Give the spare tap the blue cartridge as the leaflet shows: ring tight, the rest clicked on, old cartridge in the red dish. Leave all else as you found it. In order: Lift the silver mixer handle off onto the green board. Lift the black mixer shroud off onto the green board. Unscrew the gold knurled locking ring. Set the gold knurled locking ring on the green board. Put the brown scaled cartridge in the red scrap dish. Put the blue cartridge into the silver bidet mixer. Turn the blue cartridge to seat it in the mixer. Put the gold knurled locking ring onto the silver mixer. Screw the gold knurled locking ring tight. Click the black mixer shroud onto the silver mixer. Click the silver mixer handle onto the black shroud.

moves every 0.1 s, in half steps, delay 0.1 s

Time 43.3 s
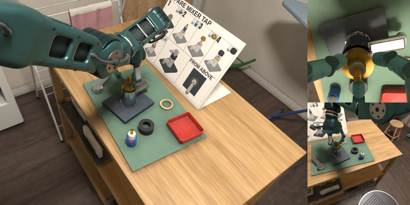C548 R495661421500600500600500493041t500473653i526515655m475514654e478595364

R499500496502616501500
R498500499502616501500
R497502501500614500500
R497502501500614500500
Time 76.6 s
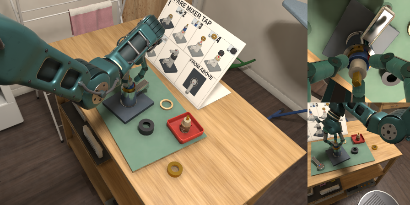C548 R494661421500600500575500434031t500477653i521512653m478512653e472605353

Rt500507500i495497500m505497500
Rt500501499i495497499m501500499
Ri495497499
Rt500507497i496498498m506497497
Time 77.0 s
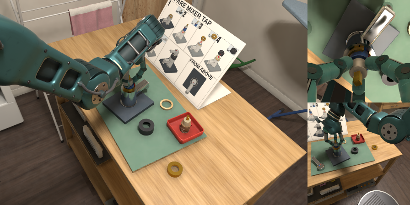C548 R494661421500600500575500434022t500482654i516509653m481511654e472605353

Rt500511496i493496496m511494496
Rt500513496i491495495m513492495
Ri490494495
Rt500511496
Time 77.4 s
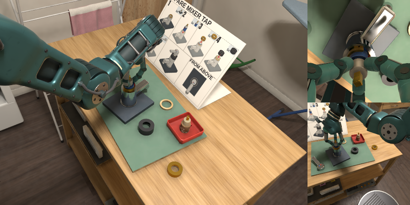C548 R494661421500600500575500434020t500483653i515508653m482510653e472605353

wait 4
R503500499
hold
hold
hold
R503498499500498500500
R503498499500482500500
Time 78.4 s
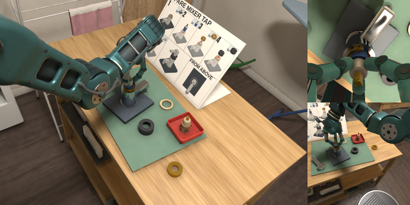C548 R494661421500600500575500434020t500483654i515508653m482510653e472605353

R500498500500462500500
R502500501498430499500t500511495i489494494m513492494
R502500501498410499500t500512494i488493493m514491492
R500498500500434500500t500511495i489494494m513492494
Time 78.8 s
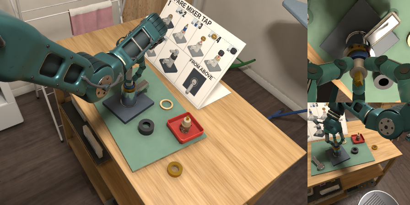C548 R494661421500600500590500457020t500483654i515508653m482510653e475601357

R500498500500472500500t500512495i488494494m514491493
R501498498500494500500t500511495i489494494m512492494
R501498498i490495495m512492494
Ri490495495m512492494
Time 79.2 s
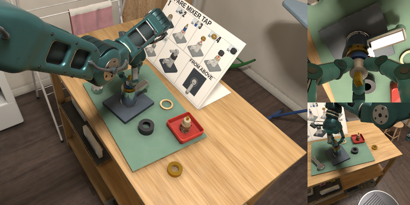C548 R494661421500600500599500485019t500483653i514508653m482510653e477596362

R502504501i489494494m512492494
R502510501500502500500i490495495m512492494
hold
hold
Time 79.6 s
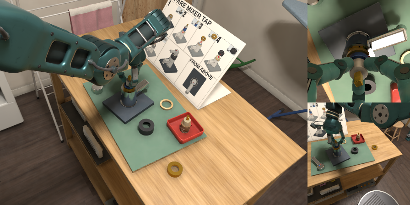C548 R494662421500600500599500485019t500483653i515508653m482510653e477596362

Ri488494494m513491493
Rt500513494i487493493m514490492
R501502498t500514494i486492492m516490492
R501506498m516490492
R503510499m515490492
Ri486493492m515490492
